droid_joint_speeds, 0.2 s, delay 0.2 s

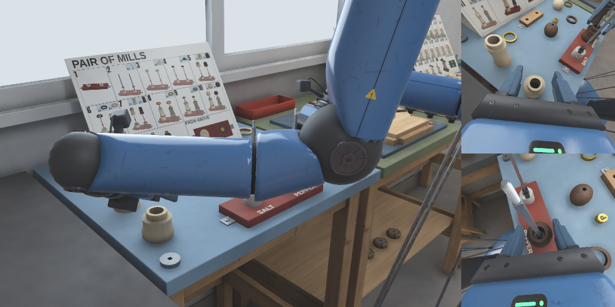R joints -16 -10 104 41 -75 112, 394 22 65, 13 70 -70, 98 -18 0, 57. L joints 45 5 87 54 -104 82, 442 331 82, 41 -71 -57, -87 -50 0, 60. Torso joints 745. Base. Camera -141 687 422, 68 -63 -38, -67 -74 0

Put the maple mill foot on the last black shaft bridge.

[0.24, -0.10, 0.24, 0.04, -0.26, -0.08, 0.39, -0.01, 0.03, -0.34, -0.05, 0.19, -0.25, 0.36, 0.000, 0.000, 0.000, 0.00]
